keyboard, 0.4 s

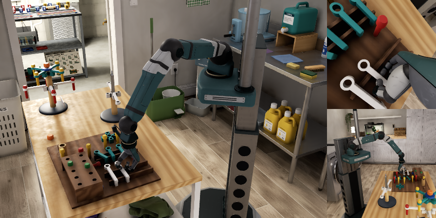R -179 942 1236, -53 80 -28, 71 60 37, 5, tips 18 32 106, 19 59 108, 6 44 70. Base. Camera 978, 0 46 89, 100 0 0

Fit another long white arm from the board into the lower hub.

> r18 x4 middle 0 0 -3
